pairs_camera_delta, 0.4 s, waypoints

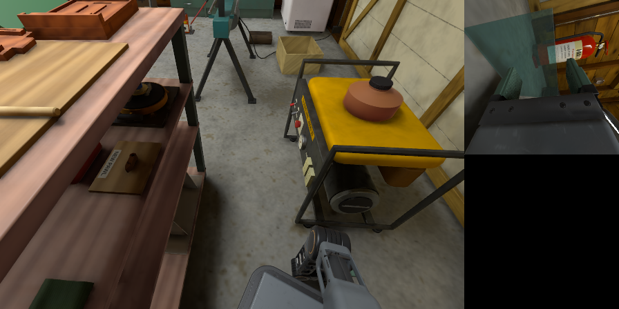R 467 484 855, 100 6 -8, -1 -67 -75, 80. Base. Head 28 48. Camera 1042, 0 -67 -74

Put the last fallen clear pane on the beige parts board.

position x=+5 y=-13 z=-14 rotation rx=+0.9 ry=-6.5 rz=+5.8 | base forward=+0 left=+0 turn_left=+0.0 | head pan=-0.1 tilt=+0.0
